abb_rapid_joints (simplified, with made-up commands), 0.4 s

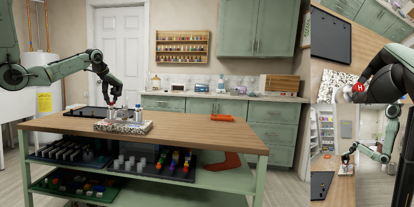R joints 20 -2 114 5 -75 -8, 533 -126 966, 0 1 -100, 98 -21 0, 9, tips 20 36 148, 21 74 150, 8 54 76, -14 51 68. Torso joints 796. Base. Camera -340 -804 1143, 89 42 -17, 43 -90 2
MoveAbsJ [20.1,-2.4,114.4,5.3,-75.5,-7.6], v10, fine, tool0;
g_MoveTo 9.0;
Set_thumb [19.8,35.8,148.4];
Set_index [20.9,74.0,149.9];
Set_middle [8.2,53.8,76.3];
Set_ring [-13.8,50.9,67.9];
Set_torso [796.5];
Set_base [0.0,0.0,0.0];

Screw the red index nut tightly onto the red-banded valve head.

MoveAbsJ [10.0,-2.2,114.0,-18.1,-79.4,28.9], v300, fine, tool0;
g_MoveTo 0.0;
Set_thumb [21.8,49.2,145.1];
Set_index [22.6,61.0,146.0];
Set_middle [8.2,53.8,76.2];
Set_ring [-13.8,50.6,68.3];
Set_base [0.1,0.0,0.0];
